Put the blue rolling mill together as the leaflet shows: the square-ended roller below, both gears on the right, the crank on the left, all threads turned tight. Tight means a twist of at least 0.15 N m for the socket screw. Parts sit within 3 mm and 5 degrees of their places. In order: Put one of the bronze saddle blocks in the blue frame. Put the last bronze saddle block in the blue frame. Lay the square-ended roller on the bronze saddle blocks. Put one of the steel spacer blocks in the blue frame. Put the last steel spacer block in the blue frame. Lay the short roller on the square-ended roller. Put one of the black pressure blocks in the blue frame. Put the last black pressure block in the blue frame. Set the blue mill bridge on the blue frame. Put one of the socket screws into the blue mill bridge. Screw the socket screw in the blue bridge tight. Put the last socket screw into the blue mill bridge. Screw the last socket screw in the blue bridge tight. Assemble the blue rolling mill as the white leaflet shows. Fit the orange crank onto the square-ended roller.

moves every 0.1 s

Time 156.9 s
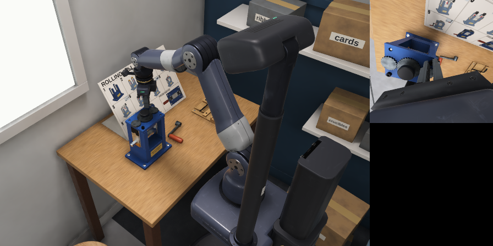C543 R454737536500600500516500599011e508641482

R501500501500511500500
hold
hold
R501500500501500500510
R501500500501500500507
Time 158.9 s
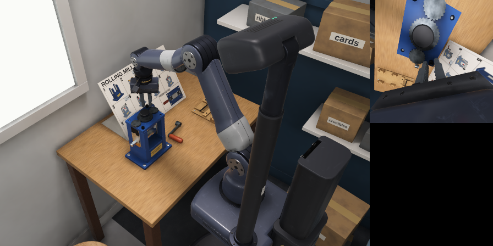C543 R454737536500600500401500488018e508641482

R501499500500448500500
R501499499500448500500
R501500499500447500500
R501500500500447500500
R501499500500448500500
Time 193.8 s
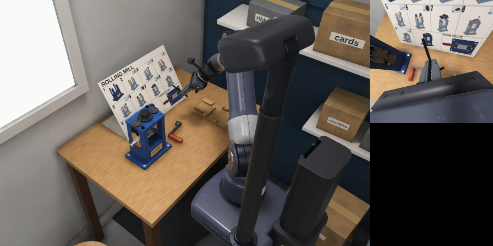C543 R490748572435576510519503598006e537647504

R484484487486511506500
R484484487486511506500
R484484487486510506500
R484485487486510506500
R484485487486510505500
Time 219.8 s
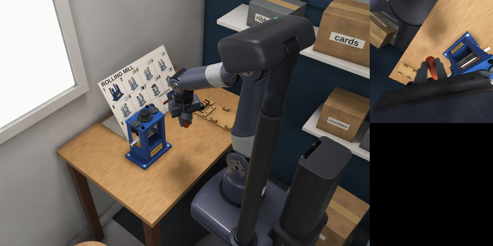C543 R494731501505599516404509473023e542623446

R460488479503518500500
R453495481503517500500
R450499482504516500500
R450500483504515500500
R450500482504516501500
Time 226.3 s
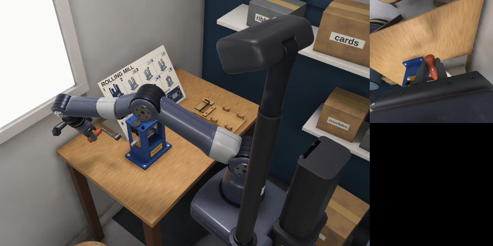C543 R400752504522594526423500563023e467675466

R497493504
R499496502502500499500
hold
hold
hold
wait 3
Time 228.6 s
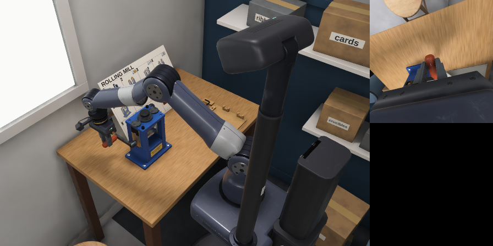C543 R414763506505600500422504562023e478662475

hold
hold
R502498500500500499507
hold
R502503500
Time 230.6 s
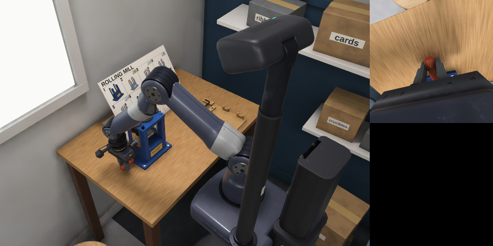C543 R431787492506600500422504562024e476663472

R508499494
R502499500
R499499502
R497499503
hold
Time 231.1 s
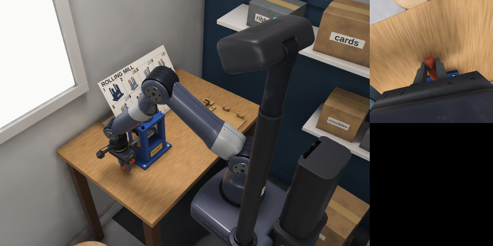C543 R432787492506600500422504562024e477662472

hold
R500498501500500500500
hold
hold
R501499500500500500515
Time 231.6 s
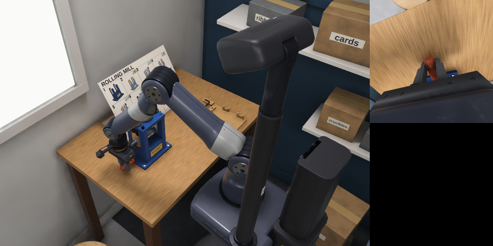C543 R431787492505600501422504562023e477663472

hold
hold
hold
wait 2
R501495500
R500486499
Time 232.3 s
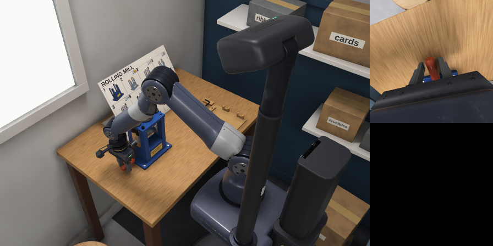C543 R431787492505600501422504562038e477662472

R499474498
R498465497501500499500
R496461496504500497500
R495461494508500494500
R494462492511500492500
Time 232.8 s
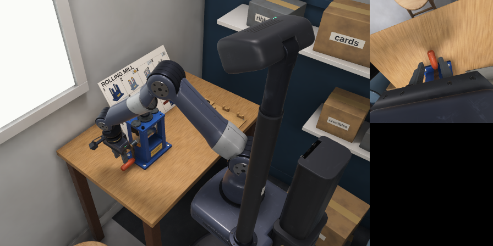C543 R429769490510599507422504563038e482653466

R494462491513500491500
R494465492514500491500
R494466492514500491500
R495469492513500492500
R496474494510500493500
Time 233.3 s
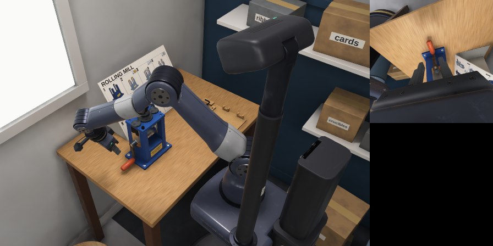C543 R425750485525592531423500563038e481651455

R498480496508500494500
R499487497505500496500
R500493498503500498500
hold
hold
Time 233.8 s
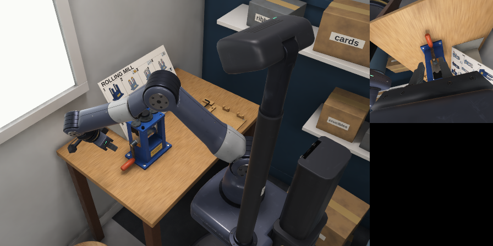C543 R424744484531587539423500563038e479652451

hold
hold
hold
hold
hold
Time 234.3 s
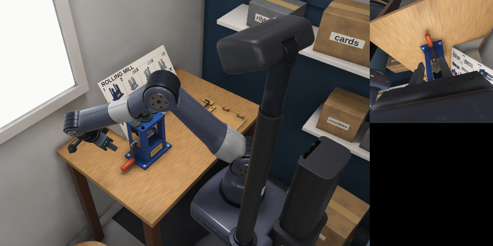C543 R424744484531587539423500563038e479652452

hold
hold
hold
hold
hold
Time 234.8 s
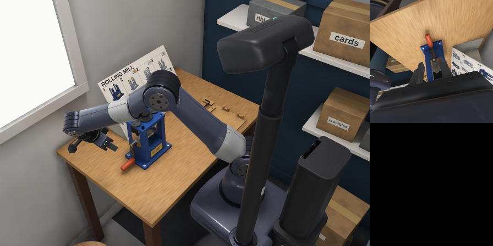C543 R424744484531587539423500563038e479652452

done
